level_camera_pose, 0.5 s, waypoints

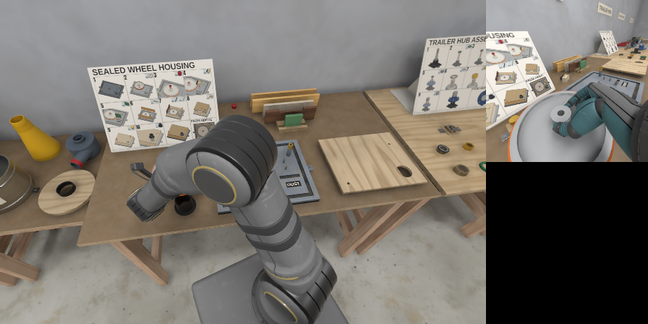R -191 568 433, -38 67 64, 86 0 51, 18, tips 12 19 104, 12 60 105, 5 38 53. Base. Camera 1483, 0 78 63, 100 0 0
R452642358462567564586500551018t500500500i500500500m500500500 B500500500

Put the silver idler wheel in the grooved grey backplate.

R503638371504567574600500495003t503518495i503483496
